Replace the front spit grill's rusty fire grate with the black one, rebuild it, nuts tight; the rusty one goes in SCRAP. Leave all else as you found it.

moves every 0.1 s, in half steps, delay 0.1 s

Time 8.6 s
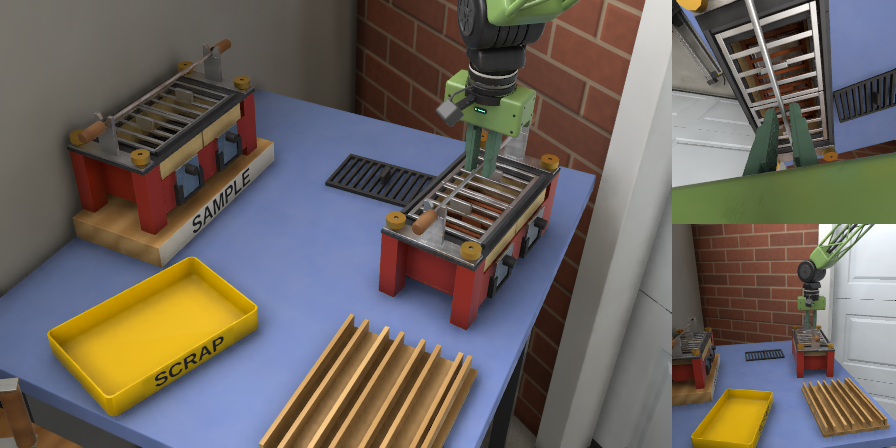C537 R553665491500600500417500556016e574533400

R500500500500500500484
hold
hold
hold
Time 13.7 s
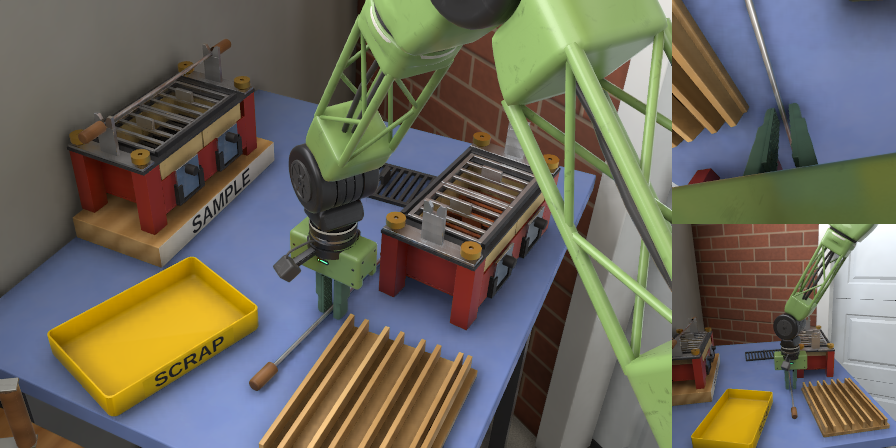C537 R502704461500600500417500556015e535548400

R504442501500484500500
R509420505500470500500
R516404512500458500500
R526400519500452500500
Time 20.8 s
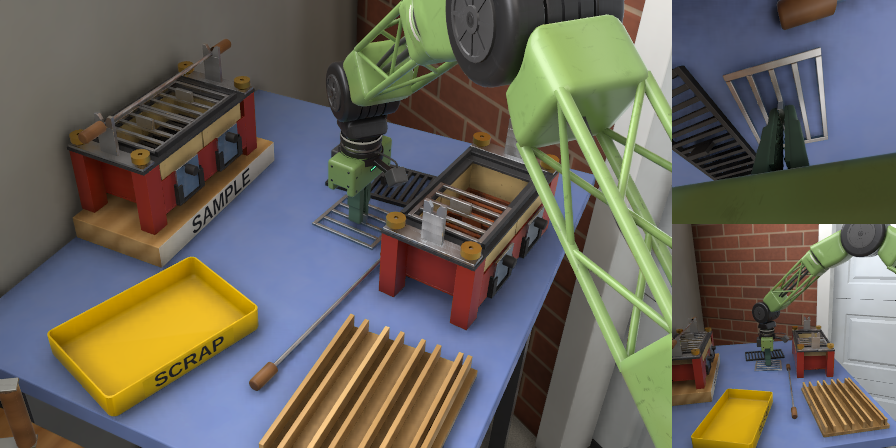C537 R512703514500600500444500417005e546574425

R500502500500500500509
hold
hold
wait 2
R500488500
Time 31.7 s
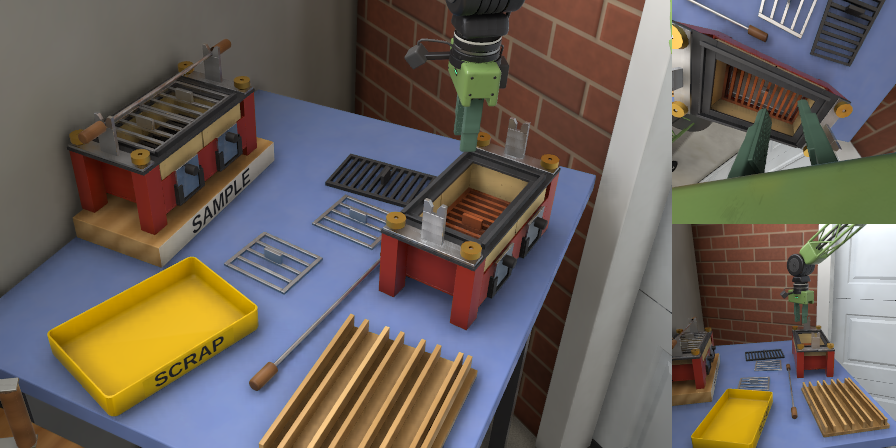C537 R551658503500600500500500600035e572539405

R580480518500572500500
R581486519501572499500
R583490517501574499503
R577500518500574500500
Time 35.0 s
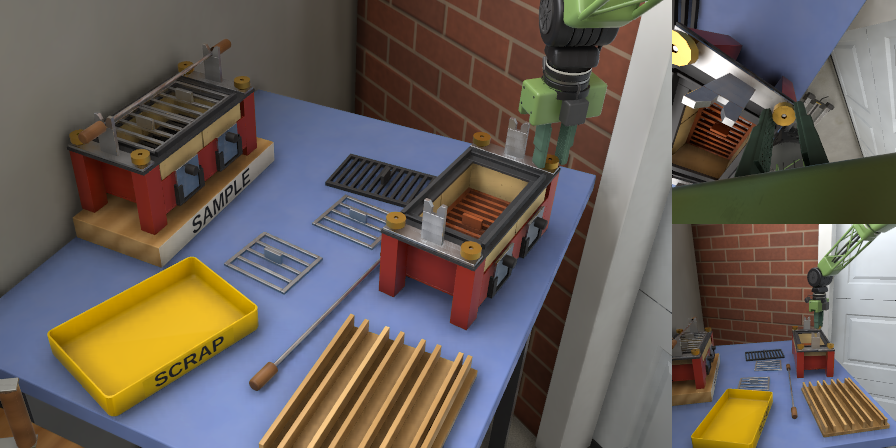C537 R584673511500600500596500528026e590546414

hold
hold
R500500500500466500500
R500500500500432500500
R501500499500420500500
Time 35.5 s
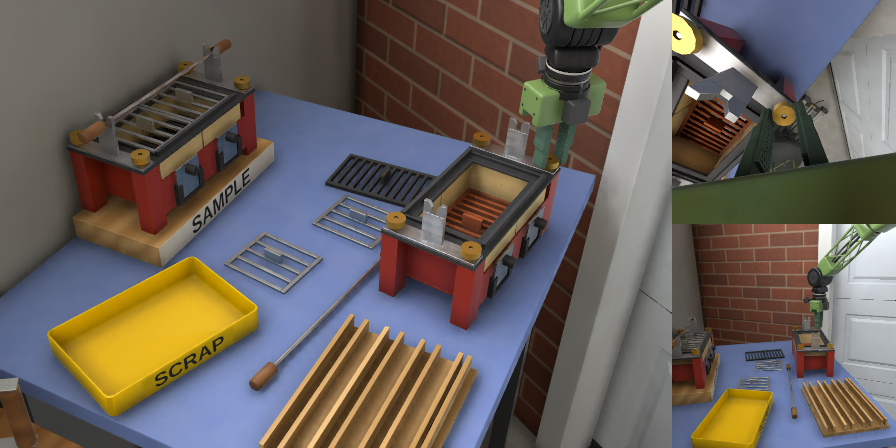C537 R584673511500600500589500545026e590546414

R501500499500420500500
R501500499499420499500
R501500501499420499500
R501500501500420500500
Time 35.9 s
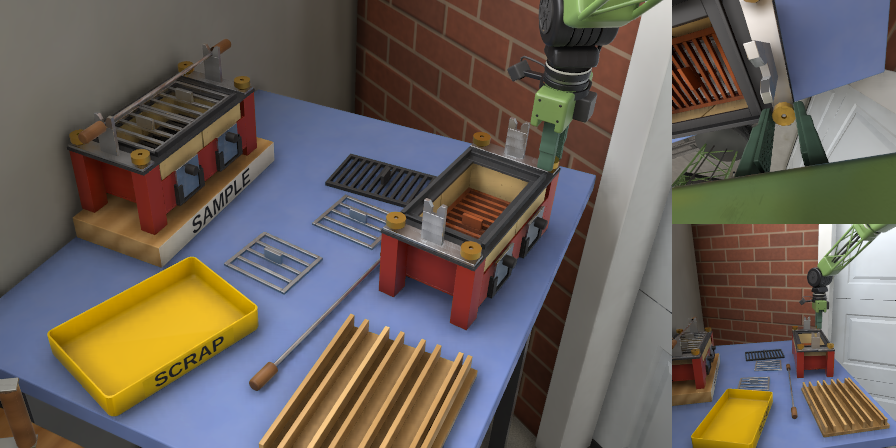C537 R584673511500600500547500588026e590546414

R501500501500418500500
R501500501500418500500
R501500501500420500500
R501500501500420500500
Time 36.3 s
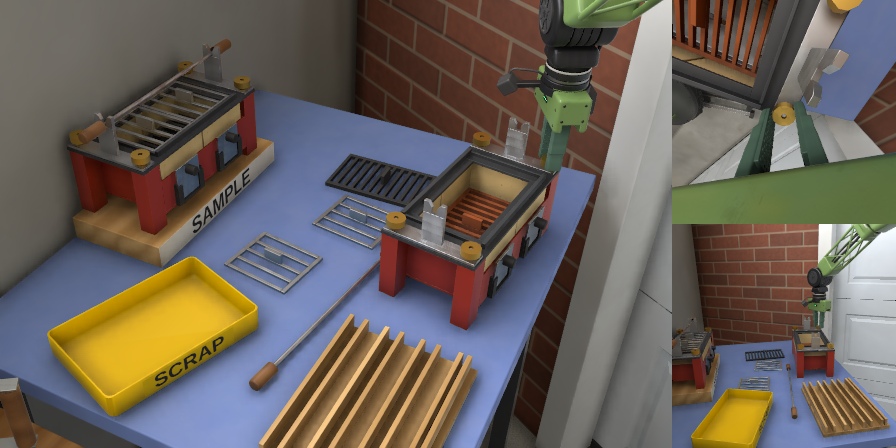C537 R584673510500600500487500599026e590546414

R501500501500420500500
R501500501500420500500
R501500501500420500500
R501500501500420500500
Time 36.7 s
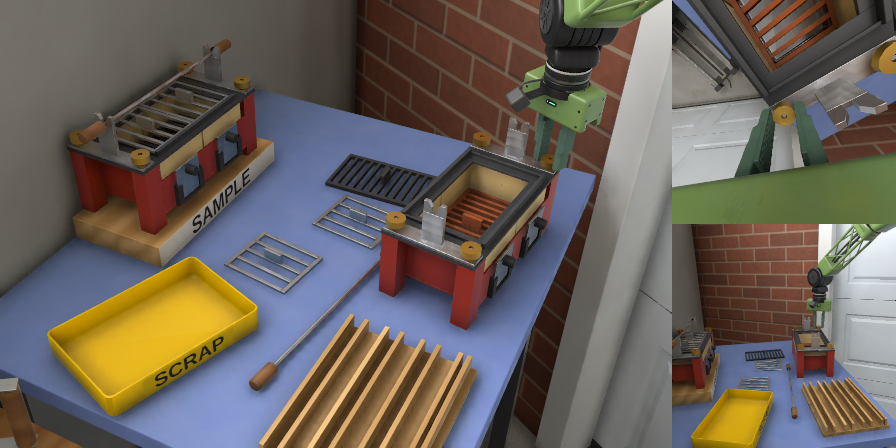C537 R584673510500600500438500578026e590546414

R501500501500418500500
R501500501500418500500
R501500501500420500500
R501500501500420500500
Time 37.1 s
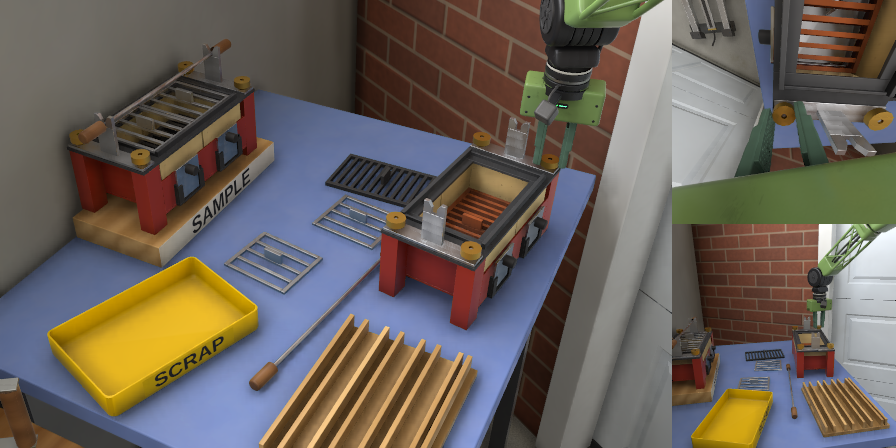C537 R584673510500600500404500527026e590546414

R501500501500420500500
R501500501500420500500
R501500501500420500500
R501500501500420500500
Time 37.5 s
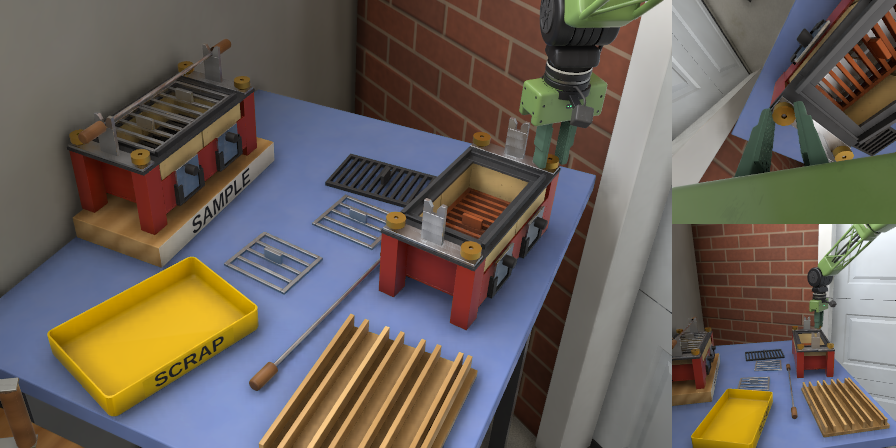C537 R584673510500600500406500467026e590546414

R501500501500418500500
R501500501500418500500
R501500501500420500500
R500500500500420500500
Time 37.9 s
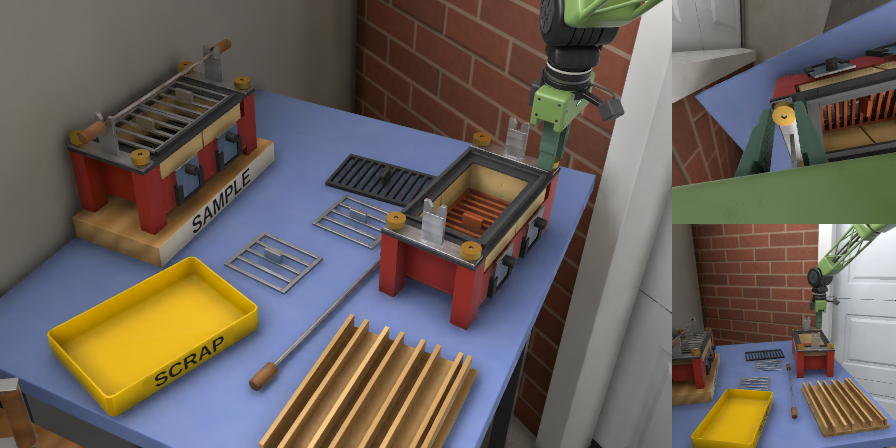C537 R584672510500600500449500414026e590546414

R500500500500420500500
R500500500500420500500
R500500500500420500500
R500500500500420500500
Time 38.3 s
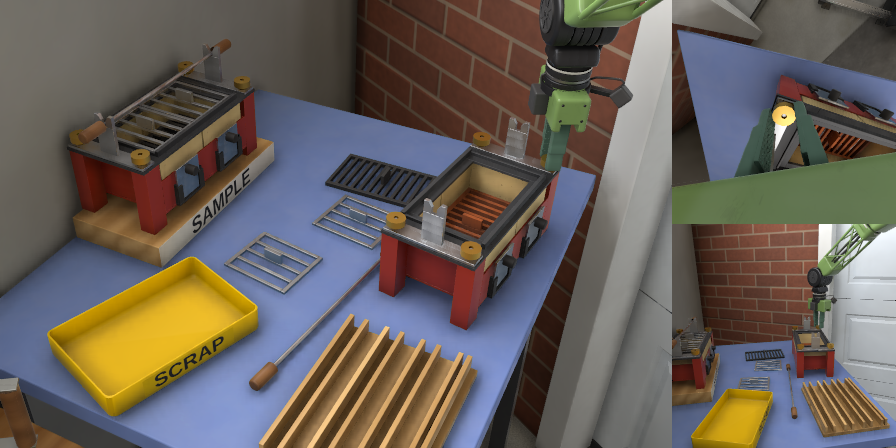C537 R584672510500600500508500400026e590546414

R500500500500418500500
R500500500500418500500
R500500500500420500500
R500500500500420500500
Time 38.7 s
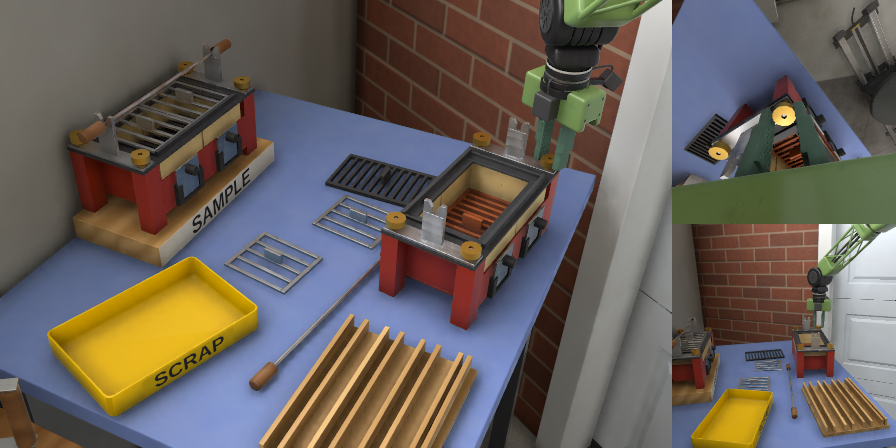C537 R584672511500600500565500424026e590546414

R500500500500420500500
R500500500500420500500
R500500500500430500500
R500500500500460500500
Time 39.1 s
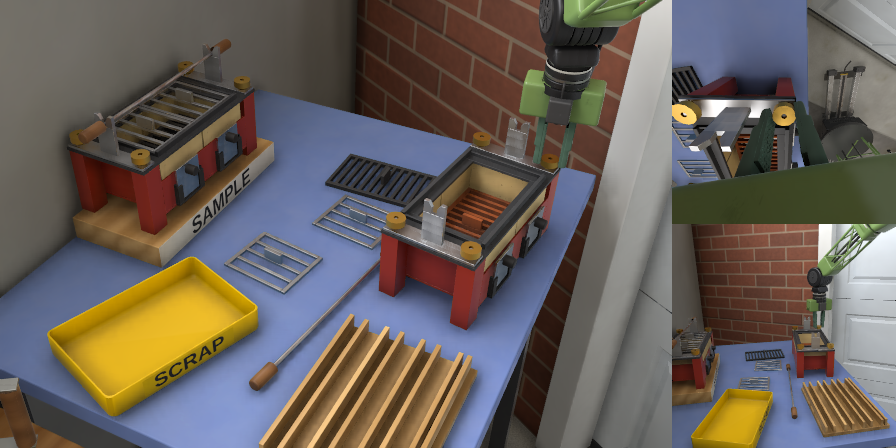C537 R584672511500600500597500474026e590546414

hold
hold
R500500500500500500510
R500500500500500500507
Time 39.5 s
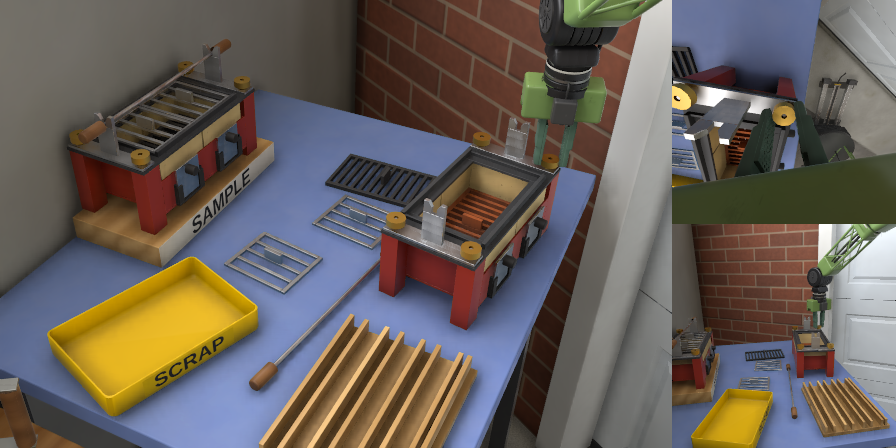C537 R584672511500600500599500485026e590546414

hold
hold
hold
R500500500500524500500
R500500500500558500500
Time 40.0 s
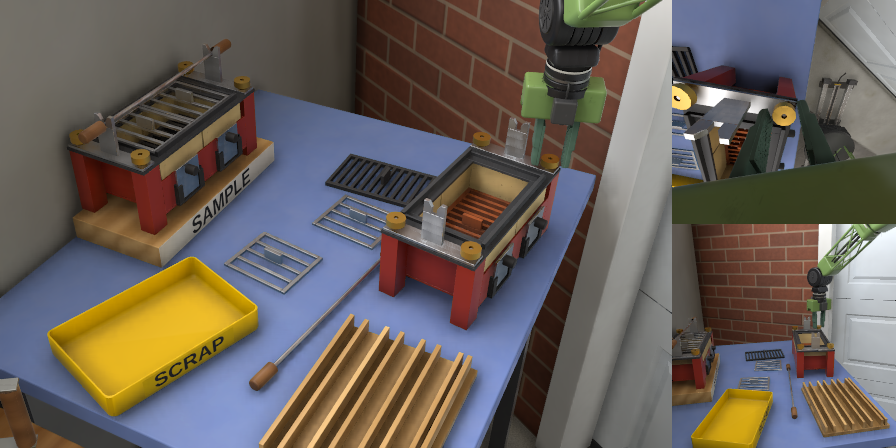C537 R584672511500600500598500482033e590546414

R500500500500576500500
R500500500500580500500
R500500500500580500500
R500500500500582500500
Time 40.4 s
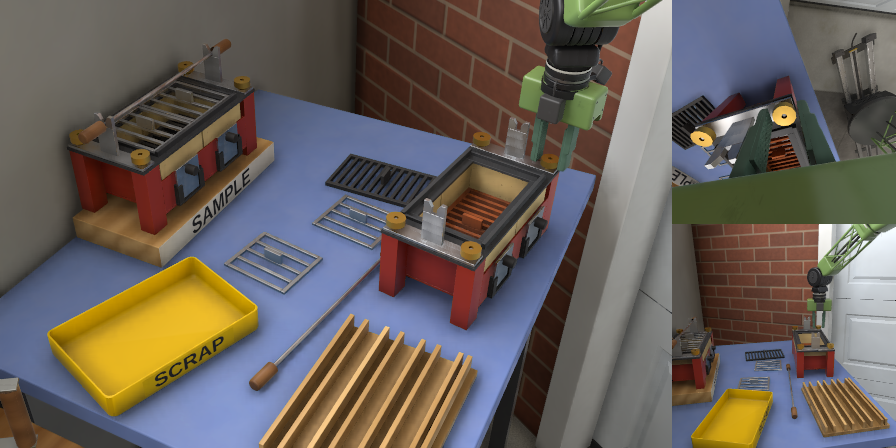C537 R584672511500600500573500432033e590546414

R500500500500582500500
R500500500500580500500
R500500500500580500500
R500500500500580500500
